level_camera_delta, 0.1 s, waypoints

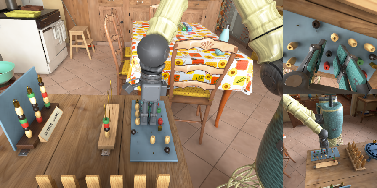R 37 391 469, 0 100 1, -3 -1 100, 29. Camera 427, 2 54 84, 100 -4 0

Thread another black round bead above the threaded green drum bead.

R500516500500499500500
